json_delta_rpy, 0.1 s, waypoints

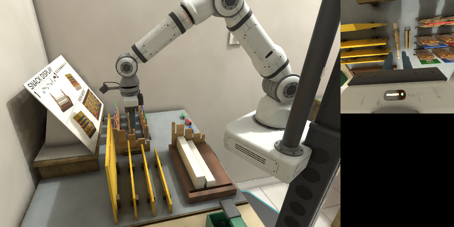R 350 515 142, 0 -1 -100, 91 -42 0, 25. Base. Camera -288 836 537, 70 -55 -45, -62 -79 0

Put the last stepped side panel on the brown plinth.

{"arm": {"position": {"x": 4.5, "y": 6.6, "z": -8.2}, "rotation": {"roll": 0.4, "pitch": 0.0, "yaw": 0.2}, "grip": 0.26}, "base": {"forward": 0.8, "left": 0.0, "turn_left": 0.0}}
